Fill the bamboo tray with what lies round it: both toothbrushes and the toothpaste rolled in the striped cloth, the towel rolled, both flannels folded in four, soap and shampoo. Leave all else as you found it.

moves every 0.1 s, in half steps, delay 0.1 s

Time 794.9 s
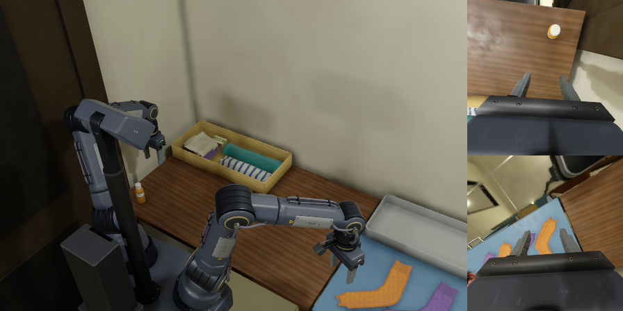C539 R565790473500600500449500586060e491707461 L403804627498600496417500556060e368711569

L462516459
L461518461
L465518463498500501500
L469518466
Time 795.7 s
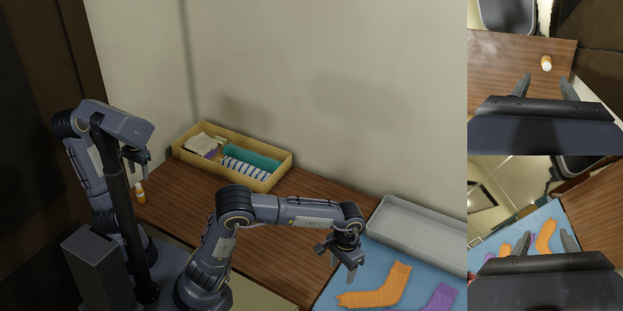C539 R565790473500600500449500586060e491707461 L390811613496600494417500557060e363708558

L494502495
hold
hold
L499500498
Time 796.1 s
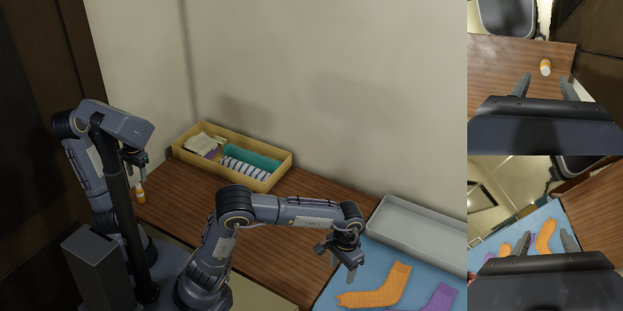C539 R565790473500600500449500586060e491707461 L389812611496600494418500557060e362708557

hold
hold
hold
L500502500
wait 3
L497506499500500500497
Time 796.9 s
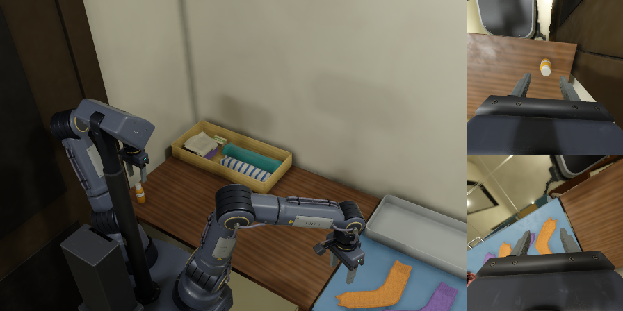C539 R565790473500600500449500586060e491707461 L389812611496600494418500557060e362708558

L496514498
L495524496502500499500
L495532496
L496536498
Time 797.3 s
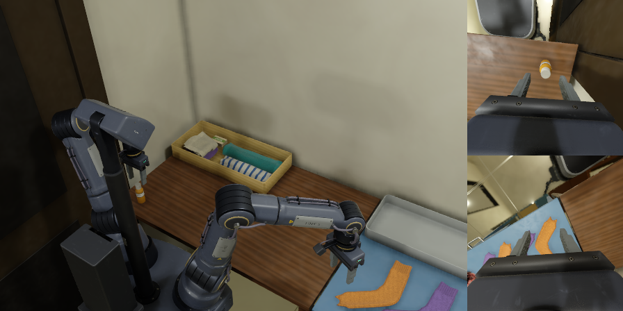C539 R565790473500600500449500586060e491707461 L388816611497600495418500557057e363709559

L496536498502500499497
L496534498
L499534498502500499497
L499536498502500499500
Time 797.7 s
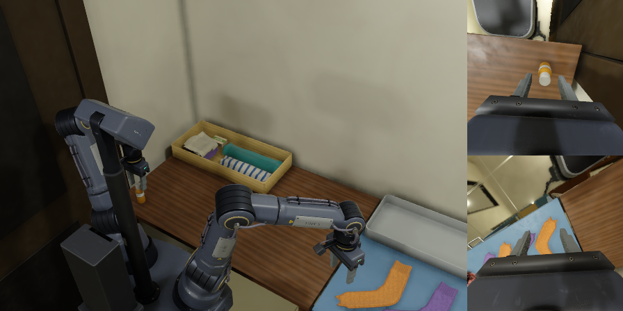C539 R565790473500600500449500586060e491707461 L388824611497600495417500557051e364710563

L498536497502500499497
L496532498502500499500
L499530498502500499500
L499522498
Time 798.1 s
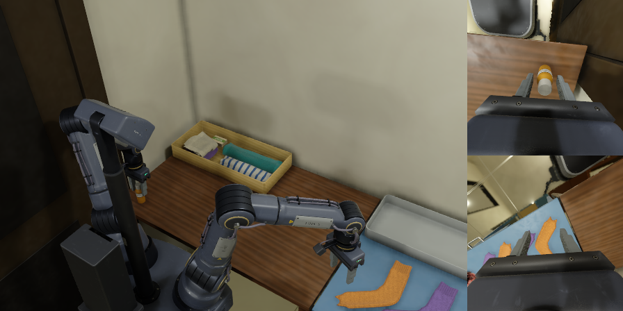C539 R565790473500600500449500586060e491707461 L388831611498600496417500556048e365712568

L499514498
hold
hold
hold
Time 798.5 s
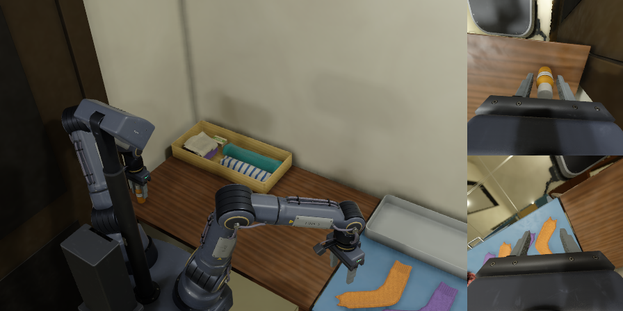C539 R565790473500600500449500586060e491707461 L388834611498600496417500556048e366713571

L499500498502500499497
hold
hold
hold
L500498500500500500497
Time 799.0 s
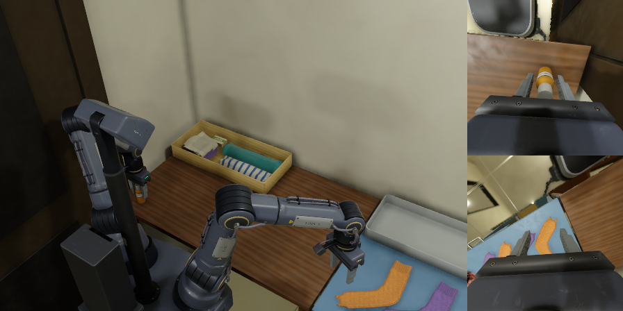C539 R565790473500600500449500586060e491707461 L388834610498600497417500556046e366713571

hold
L499500498500500500497
hold
L497500499500500500497
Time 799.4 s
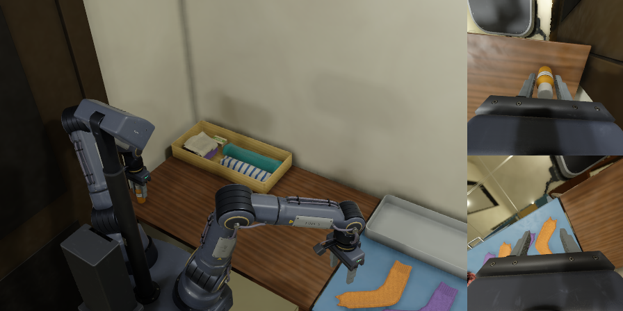C539 R565790473500600500449500586060e491707461 L388834611498600497417500556040e366713571

hold
L499498498500500500497
L499498498
L499498498500500500497
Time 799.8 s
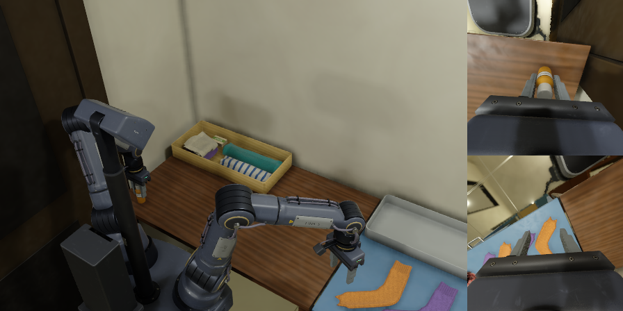C539 R565790473500600500449500586060e491707461 L388834611498600497417500556034e366713571

hold
L499500498500500500497
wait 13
L500492500
L500486500
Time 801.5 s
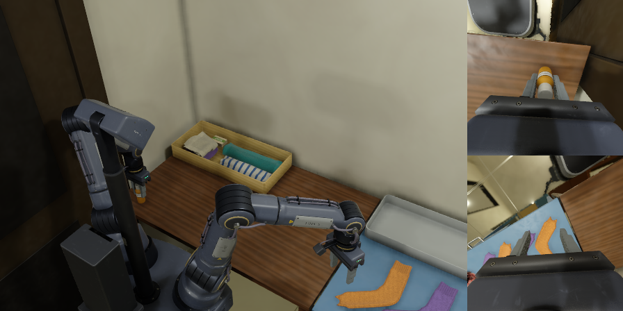C539 R565790473500600500449500586060e491707461 L388834611498600497417500556031e366713571

L503476501
L504470502
L505464504
L508464504
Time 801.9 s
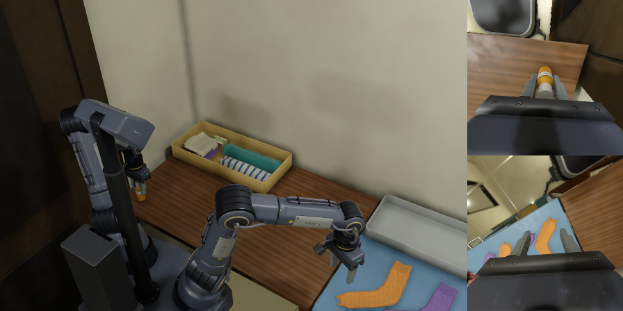C539 R565790473500600500449500586060e491707461 L388830611498600497418500557031e365711568

L512466506
L517468510
L526466516
L536466524
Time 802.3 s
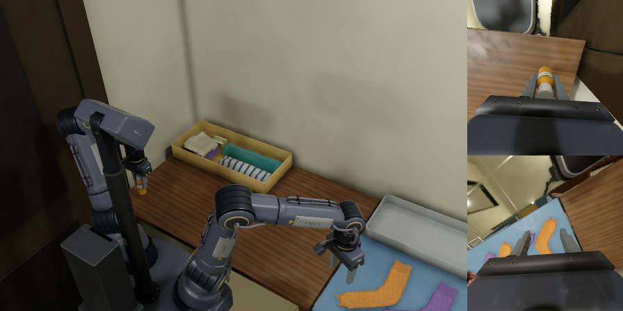C539 R565790473500600500449500586060e491707461 L391823613498600497417500556031e365710565

L542468529
L546470531
L551470535
L551474535
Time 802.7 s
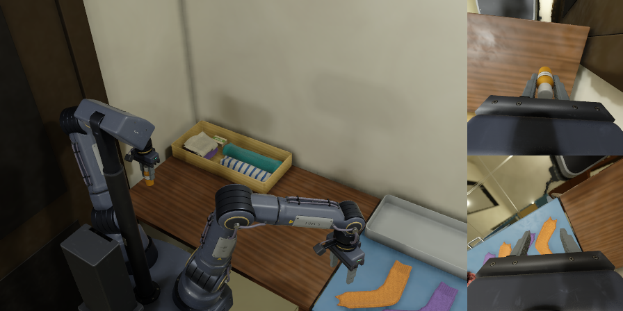C539 R565790473500600500449500586060e491707461 L400816619498600497418500557031e367711567

L554478536
L550484533e520514535
L553488534e521516537
L548492535
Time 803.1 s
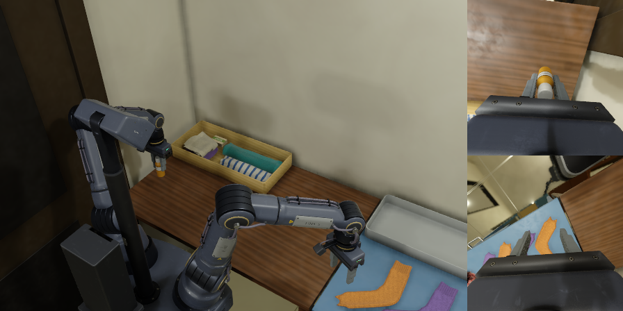C539 R565790473500600500449500586060e491707461 L411811626498600497418500557031e371713574

L553492534
L555494537
L558494538
L559494539
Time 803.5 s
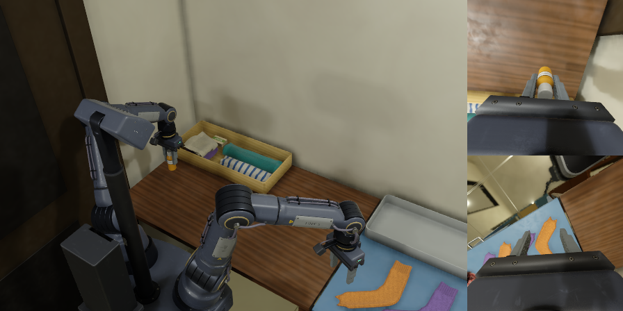C539 R565790473500600500449500586060e491707461 L422810634498600497418500557031e378717582

L562494540502502499500
L559496539
L555496537
L552496537
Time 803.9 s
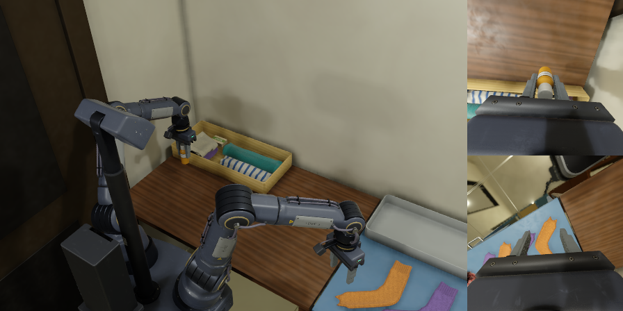C539 R565790473500600500449500586060e491707461 L435809642498600497418500557031e387723590

L550496533
L546498531
L541498528
L537498525
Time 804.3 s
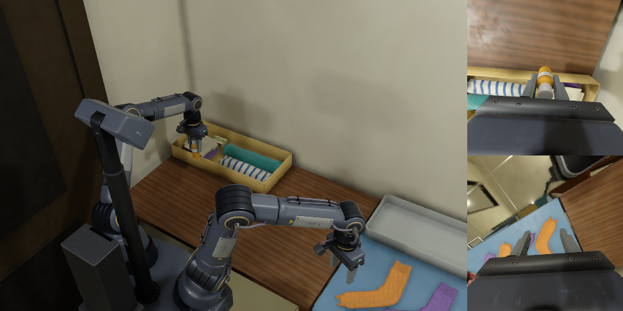C539 R565790473500600500449500586060e491707461 L446809650498600497418500557031e396729595

L530498523
L526500521
L526504521
L523508518
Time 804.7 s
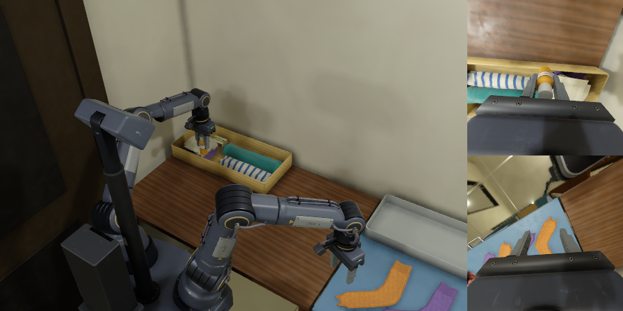C539 R565790473500600500449500586060e491707461 L453809655498600497418500557031e403735599

L521510517
L517510515
L512510511
L507512507
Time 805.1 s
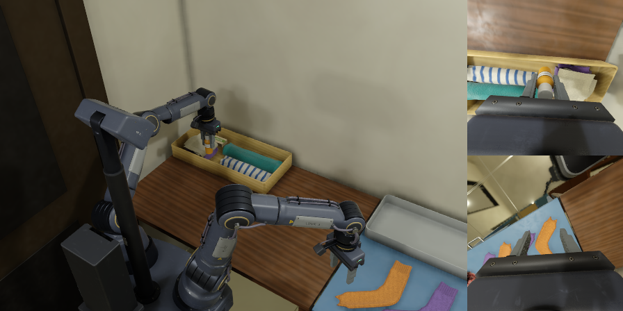C539 R565790473500600500449500586060e491707461 L458811659498600497418500557031e408741601

L502518503
L500524500
L497534499
L497540499
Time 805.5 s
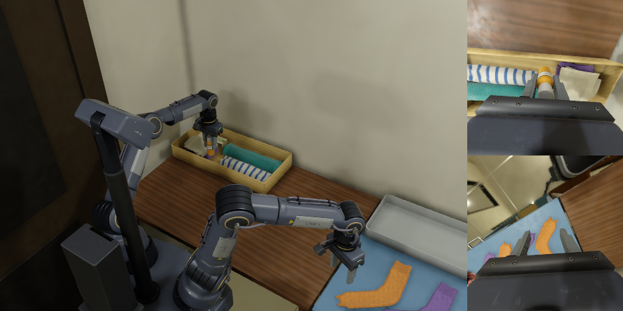C539 R565790473500600500449500586060e491707461 L459815660498600497418500557031e410744602

L498542501
L500536500
L499528498
L498518497
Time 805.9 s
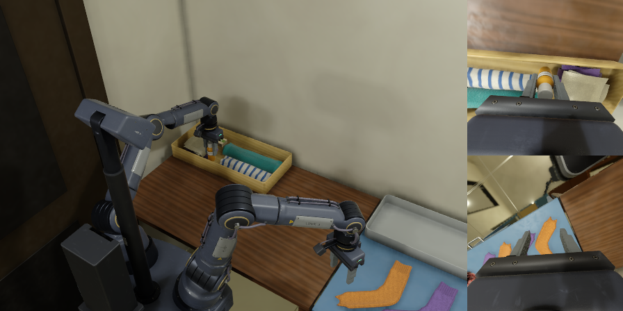C539 R565790473500600500449500586060e491707461 L459823660498600497418500557031e410746604

L499508498
hold
hold
hold
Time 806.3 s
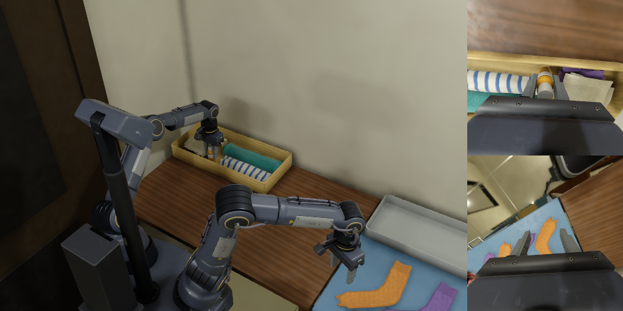C539 R565790473500600500449500586060e491707461 L459826660498600497418500557031e410747604

hold
hold
L497496499
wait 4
L499500498
L499504498
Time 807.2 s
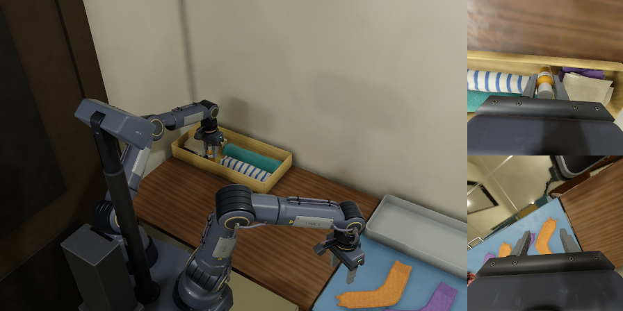C539 R565790473500600500449500586060e491707461 L459826660498600497418500557031e410747604

L497506499
L497508499
L496510498
L496512498
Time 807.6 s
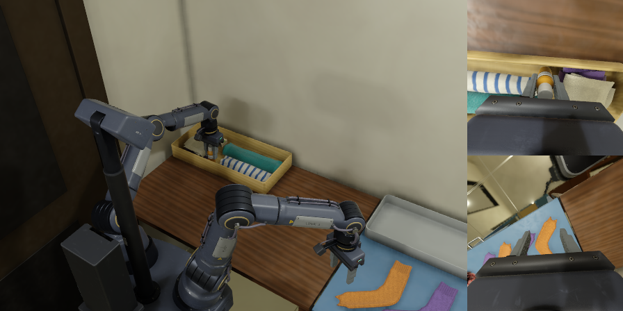C539 R565790473500600500449500586060e491707461 L459827660498600497418500557031e410748605

L497510499
L499510498500498500500
L499510498
L497510499
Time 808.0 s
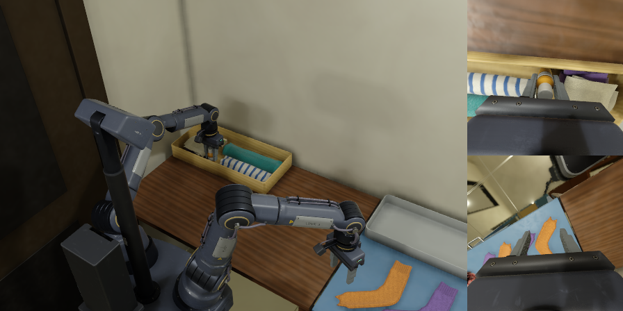C539 R565790473500600500449500586060e491707461 L459830660498600497418500557031e411748605

L497510499
L497508499
L499506498
L499504498
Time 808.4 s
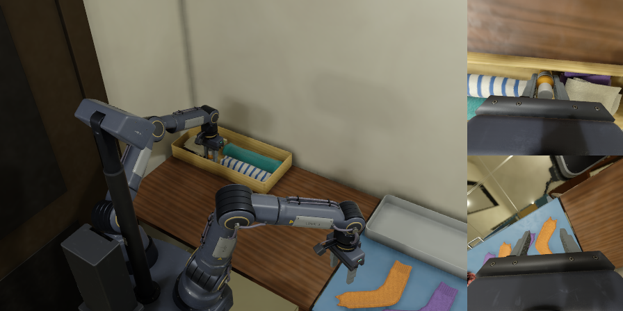C539 R565790473500600500449500586060e491707461 L459832660498600497417500556031e411749605

hold
L499498498
hold
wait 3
L497498499
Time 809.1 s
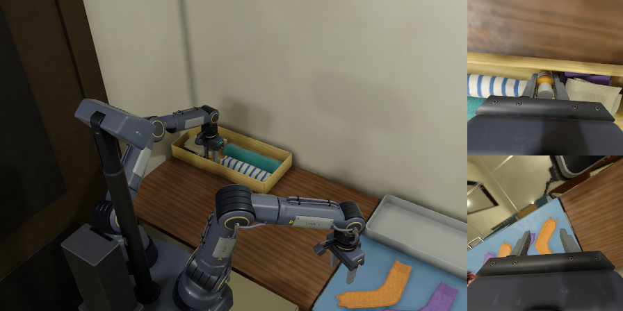C539 R565790473500600500449500586060e491707461 L459832660498600497417500556031e411749605

L497498499500500500505
hold
L499500498500502500513
hold
L499498498500500500500
L497498499
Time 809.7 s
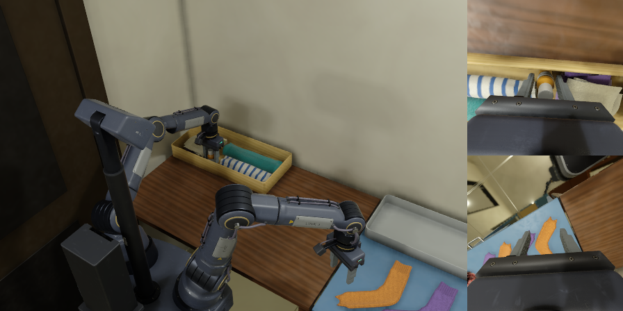C539 R565790473500600500449500586060e491707461 L459832660498600497418500557044e411749605

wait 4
L499496498
L499492498
L500486500
L498478501
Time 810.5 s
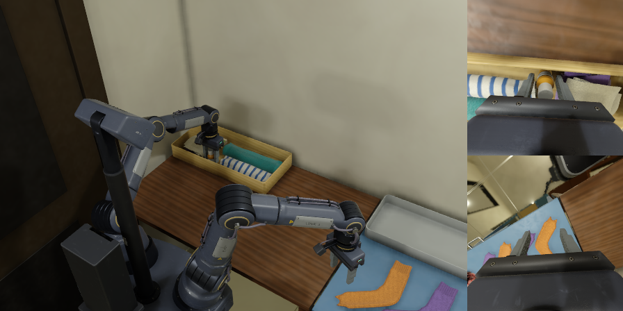C539 R565790473500600500449500586060e491707461 L459832660498600497418500557044e411749605

L497472499
L498466497502500499500
L499462498
L499458498
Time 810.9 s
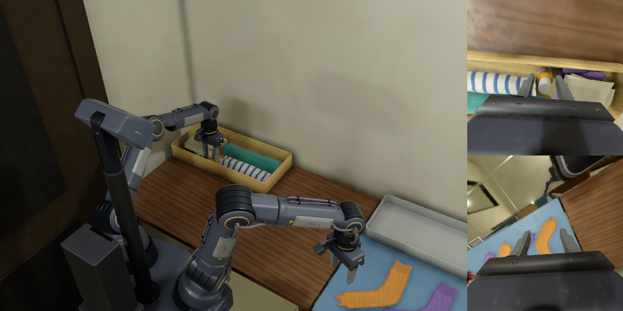C539 R565790473500600500449500586060e491707461 L459827660498600497418500557044e410747604

L497458499
L497458499
L497458499502500499500
L499462498
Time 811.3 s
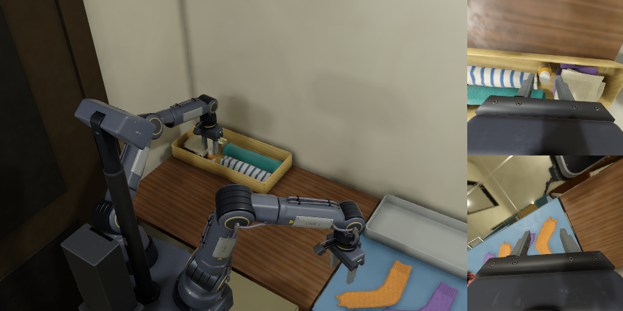C539 R565790473500600500449500586060e491707461 L459818660498600498418500557044e410744603

L498466497502500499526
L494468495
L489470488
L486470480
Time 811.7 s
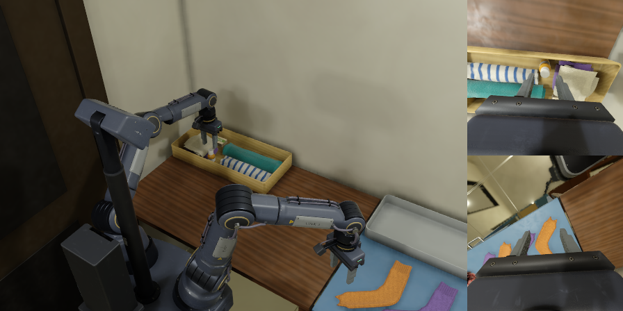C539 R565790473500600500449500586060e491707461 L459811660499600499418500557044e409741601

L483470475502500499500
L481472472
L477474470
L476476468
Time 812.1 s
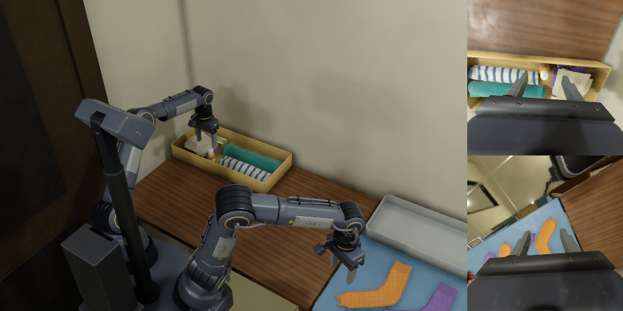C539 R565790473500600500449500586060e491707461 L456805655500600500418500557070e404734597

L474480467
L474484462
L469486456
L464486447
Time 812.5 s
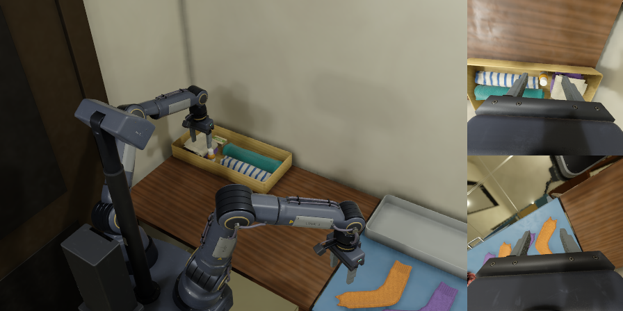C539 R565790473500600500449500586060e491707461 L451801648500600500418500557070e398727592

L459486441
L457486438
L456488433
L456488433
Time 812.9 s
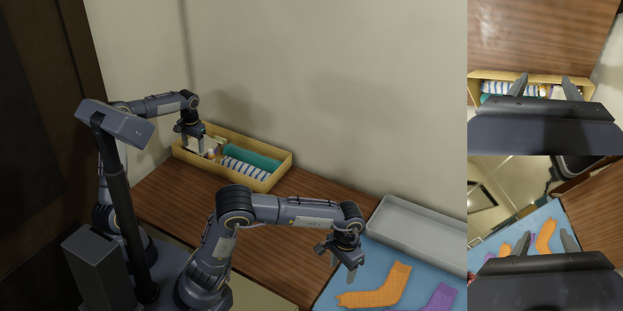C539 R565790473500600500449500586060e491707461 L443798637500600500418500557070e389718584

L457490435
L459490438
L464492445
L468492454
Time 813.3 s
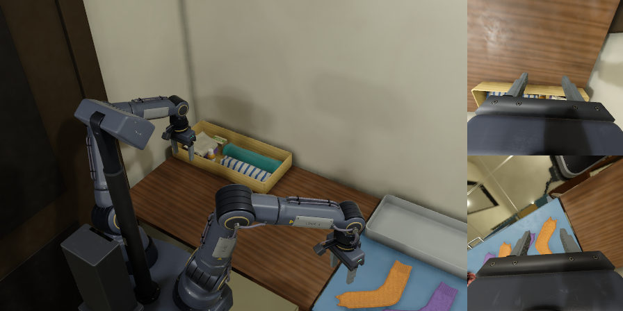C539 R565790473500600500449500586060e491707461 L435797623500600500418500557070e379712574

L474494462
L482496474
L490498485
hold
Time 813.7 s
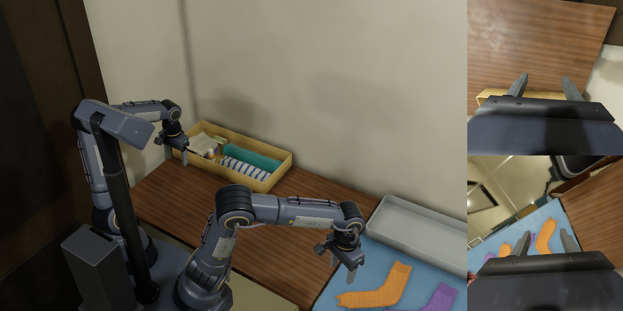C539 R565790473500600500449500586060e491707461 L430796616500600500418500557070e374710568

L496498498
hold
hold
hold
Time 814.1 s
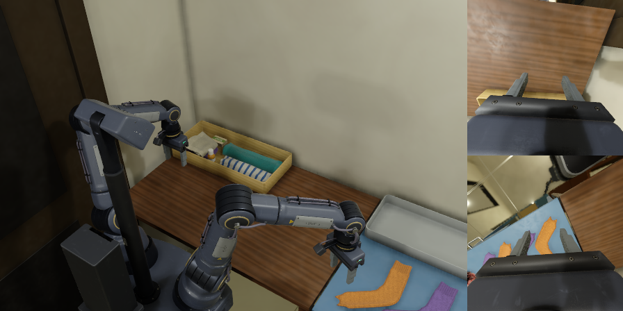C539 R565790473500600500449500586060e491707461 L429795615500600500418500557070e373709567

hold
hold
hold
hold
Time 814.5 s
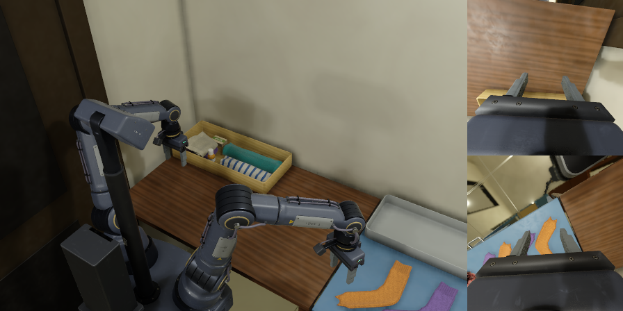C539 R565790473500600500449500586060e491707461 L429795615500600500418500557070e373709567

done
